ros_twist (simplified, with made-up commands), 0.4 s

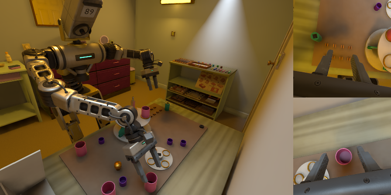R 721 -173 99, 57 -3 -82, -6 -100 0, 66. L 428 249 192, 42 -7 -91, -15 -99 0, 42. Base. Camera 883 -454 547, -52 72 -46, 79 61 6

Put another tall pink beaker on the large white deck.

right_twist: {linear: {x: 0.000, y: -0.001, z: -0.035}, angular: {x: 0.00, y: 0.00, z: 0.00}}
right_gripper: {position: 0.066}
left_twist: {linear: {x: 0.000, y: 0.000, z: 0.000}, angular: {x: 0.00, y: 0.00, z: 0.00}}
left_gripper: {position: 0.042}
cmd_vel: {linear: {x: 0.000, y: 0.000}, angular: {z: 0.000}}
